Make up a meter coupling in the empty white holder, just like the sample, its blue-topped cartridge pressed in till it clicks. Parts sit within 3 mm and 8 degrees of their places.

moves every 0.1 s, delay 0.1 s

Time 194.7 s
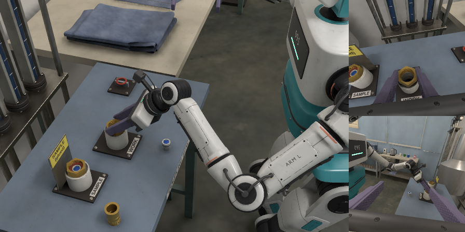C544 R516662536488520403401500513128e593680602 L453713461431568524533500595047e541695388

L501500500500500500515
hold
L500500500
hold
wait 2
L500495499
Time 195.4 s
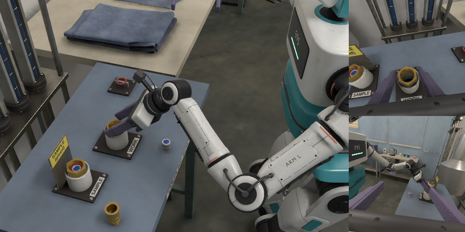C544 R517662536488520403401500513128e593680602 L454713461431568524533500595062e541695388

L501486497500499500500
L502483486500497500500
L504488470500495500500
L505495457500493499500
L506500452500491499500
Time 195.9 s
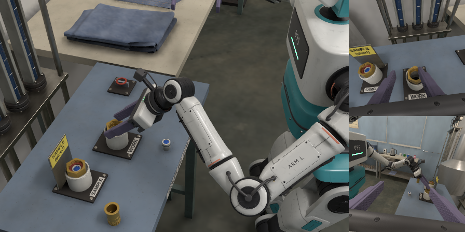C544 R517662536488520403401500513128e593680602 L455707451429568520527500596062e542693384

L506501451500490500500
L506502451500489499500
L506503451500489499500
L507503451499489499500
L507503451499489499500
